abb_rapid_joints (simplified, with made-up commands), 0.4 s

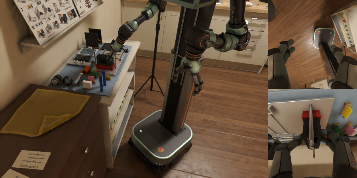R joints -42 12 113 -20 -57 -19, 244 -377 115, 31 -39 -87, 79 62 1, 39, tips 0 -28 145, 12 28 146, -12 28 147. L joints -28 8 139 7 -110 96, 251 252 254, 0 0 -100, 0 -100 0, 100, tips 0 60 146, 12 -58 147, -12 -58 147. Torso joints 932. Base. Camera 886 612 789, -51 -58 -63, -76 65 2
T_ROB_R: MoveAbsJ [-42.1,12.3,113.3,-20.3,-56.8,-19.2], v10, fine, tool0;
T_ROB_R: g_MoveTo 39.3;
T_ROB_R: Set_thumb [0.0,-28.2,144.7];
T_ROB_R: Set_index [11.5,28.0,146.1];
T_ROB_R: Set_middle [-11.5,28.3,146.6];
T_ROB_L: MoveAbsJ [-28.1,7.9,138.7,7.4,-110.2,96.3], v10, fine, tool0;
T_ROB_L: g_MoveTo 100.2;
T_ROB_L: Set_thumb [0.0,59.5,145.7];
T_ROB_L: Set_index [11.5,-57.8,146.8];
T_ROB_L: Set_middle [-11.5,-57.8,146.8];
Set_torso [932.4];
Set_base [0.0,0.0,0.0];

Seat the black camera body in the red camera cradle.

T_ROB_R: MoveAbsJ [-41.8,12.5,113.2,-19.7,-57.4,-19.6], v10, fine, tool0;
T_ROB_R: g_MoveTo 44.5;
T_ROB_R: Set_thumb [0.0,-31.8,144.9];
T_ROB_R: Set_index [11.5,31.1,146.4];
T_ROB_R: Set_middle [-11.5,31.3,146.9];
T_ROB_L: MoveAbsJ [-28.1,7.9,138.7,7.4,-110.3,96.3], v10, fine, tool0;
T_ROB_L: g_MoveTo 100.4;
T_ROB_L: Set_thumb [0.0,58.7,145.3];
T_ROB_L: Set_index [11.5,-57.7,147.0];
T_ROB_L: Set_middle [-11.5,-57.7,147.0];
